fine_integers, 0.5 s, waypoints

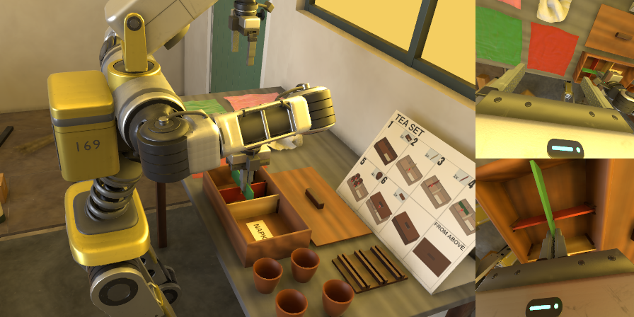R 339 65 73, 0 -1 -100, 100 0 0, 3. L 418 338 352, 0 0 -100, 0 -100 0, 110. Base. Camera -100 -850 803, 34 77 -53, 93 -37 7
33898,6492,7323,22192,22128,-74,283,41831,33844,35173,-31413,-16,-8,11000,0,0,0

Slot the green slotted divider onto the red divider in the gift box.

33896,6484,6596,22197,22130,-72,16,41831,33843,35172,-31413,-15,-8,11000,-1,1,-2
